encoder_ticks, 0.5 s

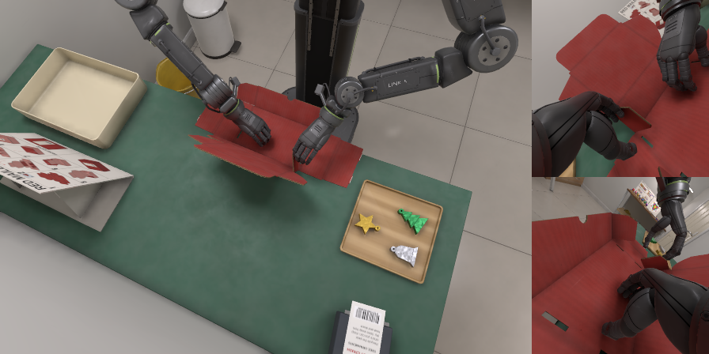R joints 66 32 -119 91 85 -17 -32, 393 -47 15, 0 -1 -100, 6 100 -1, 53, tips 13 7 105, 18 71 105, 3 72 105, -10 72 102, -23 74 92. L joints 18 49 -65 115 -8 -44 62, 419 122 68, 22 -9 -97, -90 38 -23, 44, tips 12 -11 104, 18 -67 105, 3 -68 105, -10 -68 102, -23 -70 92. Torso joints 847. Base. Camera 778 244 869, -29 -22 -93, -40 91 -9
2799,2408,699,3089,3020,1849,1689,53,13,7,105,18,71,105,3,72,105,-10,72,102,-23,74,92,2255,2606,1304,3359,1961,1550,2755,44,12,-11,104,18,-67,105,3,-68,105,-10,-68,102,-23,-70,92,847,0,0,2048

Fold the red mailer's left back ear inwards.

2795,2397,695,3072,3021,1840,1693,57,13,7,104,18,70,105,3,83,107,-10,72,102,-23,73,92,2242,2458,1328,3271,1887,1439,2796,44,12,-11,104,18,-68,106,3,-68,105,-10,-68,102,-23,-69,92,846,0,0,2048
